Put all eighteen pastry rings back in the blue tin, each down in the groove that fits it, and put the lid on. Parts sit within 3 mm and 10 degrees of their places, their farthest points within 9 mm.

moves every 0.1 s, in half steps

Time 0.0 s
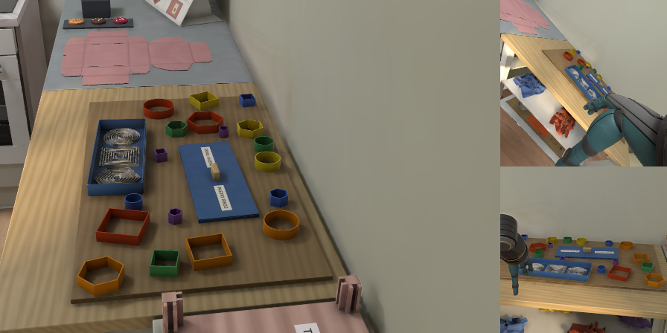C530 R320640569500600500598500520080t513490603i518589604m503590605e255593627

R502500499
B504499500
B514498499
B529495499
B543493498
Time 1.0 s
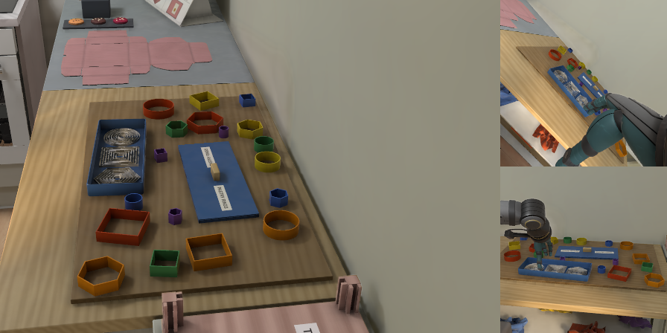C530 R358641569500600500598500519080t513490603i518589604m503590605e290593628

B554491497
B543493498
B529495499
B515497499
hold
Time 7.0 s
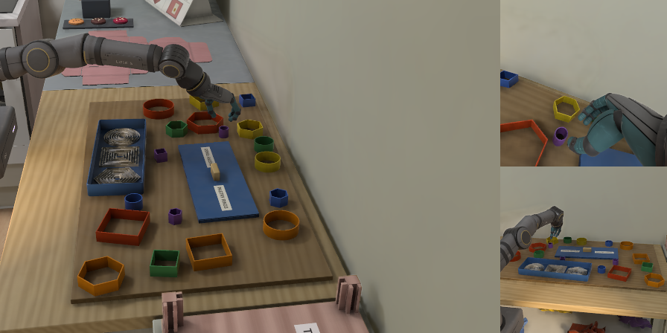C530 R492678625503593537600500492030t513519604i517560605m503562605e386639613

hold
hold
R499506503
R500514506
R500528513
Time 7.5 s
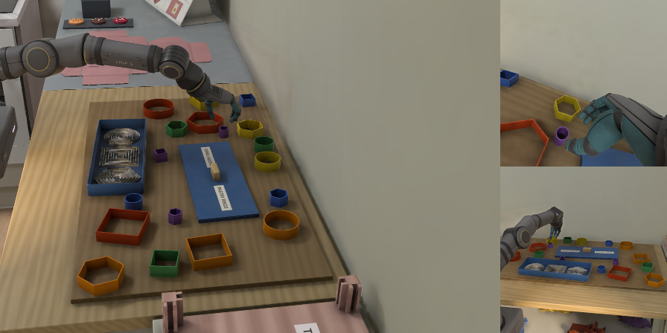C530 R492680626503593537600500492038t513514605i517564605m503564606e386639613

R502542516
R502548518
R502546518
R501538515
R500530513
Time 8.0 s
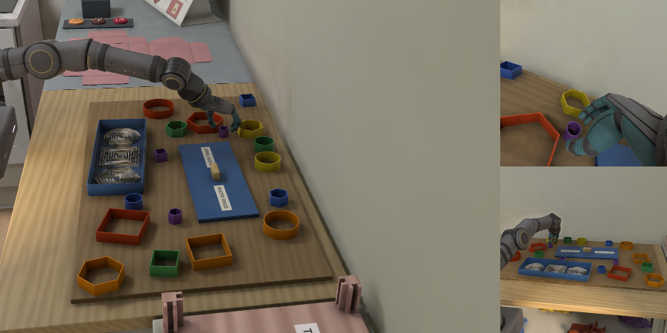C530 R492689629503593537600500492038t513514605i517564605m503564606e386641615

R499522509
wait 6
R499498498
hold
hold
Rt500506500i500496500m500496500
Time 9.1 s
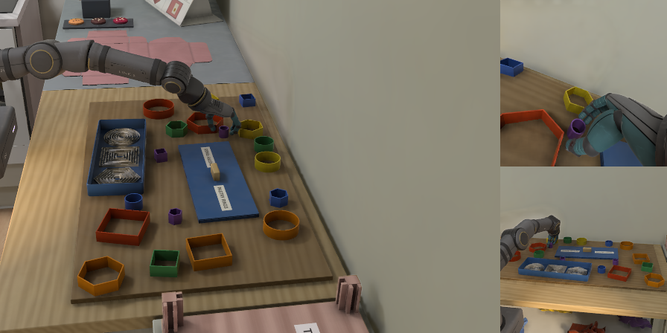C530 R492691630503593537600500492038t513514605i517564605m503564606e386641616

R500498500t500508500i500495500m500494500
Ri500495500
Rt500507500i500494500m500494500
Rt500506500i500494500m500494500
Rt500503500i500497500m500494500
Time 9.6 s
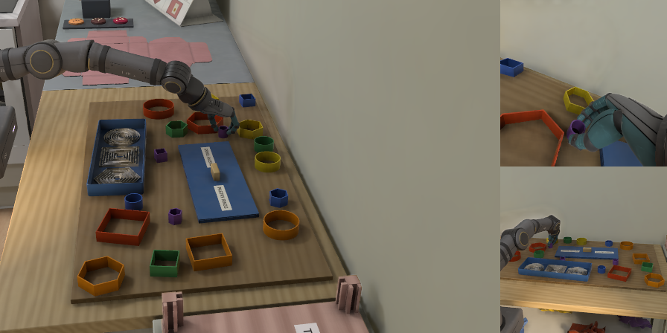C530 R492691630503593537600500492022t513522605i518558606m503556606e386641616

Rt500500499i500500499
Rt500507498i500496499m500499499
Rt501512497i500493499m500499499
Rt501514497i500493499m500498499
R499496498t501510498m500497499
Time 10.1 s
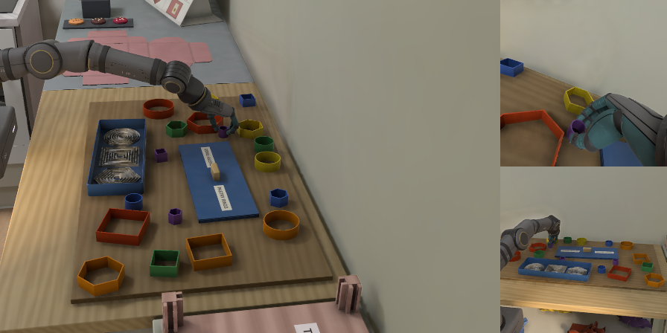C530 R492691630503593537600500492020t513523605i518557606m503556606e386641616

R499486498
R499472498
R497454499
R489442498502498499500t501510497
R461440493500492500500i499492498m500496498
